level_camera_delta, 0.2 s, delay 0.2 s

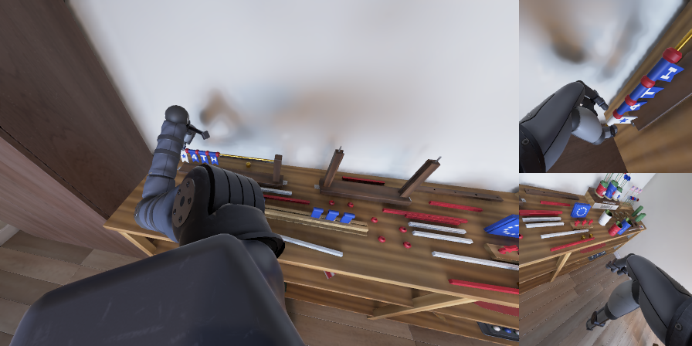R 502 310 -112, 0 100 0, 94 0 34, 96, tips 15 -12 123, 21 106 124, 4 106 125, -13 107 122, -28 104 102. L -330 472 635, -46 89 1, -19 -9 -98, 20, tips 15 -22 125, 15 -70 126, 7 -44 67, -10 -42 60, -22 -40 54. Base. Head 70 46. Camera 1487, 0 72 70, 100 0 0

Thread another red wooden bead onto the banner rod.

R500500500 L593489453495505492503t500501499i500497500m499500507r500502505l500500504 B500500500 E499500
